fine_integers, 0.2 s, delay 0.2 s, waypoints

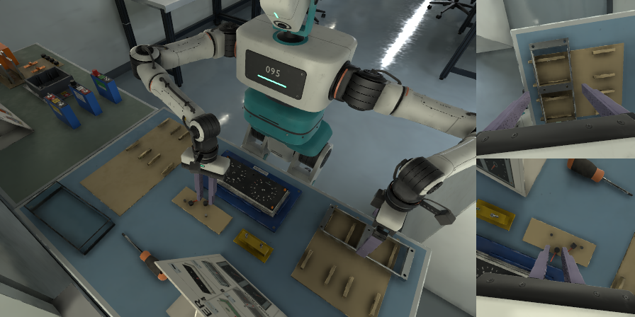R 467 -6 43, 19 6 -98, 28 -96 -1, 29. L 280 438 68, 0 0 -100, 100 3 0, 128. Base. Camera 755 340 748, -52 -40 -76, -61 79 1
46653,-622,4255,-30603,-4426,-3010,2861,27996,43782,6786,-21827,-22581,-15,12762,0,0,0

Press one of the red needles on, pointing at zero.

46726,-587,4051,-31432,81,-150,2861,28007,43809,6759,-21850,-22631,-43,12762,-50,-1,0
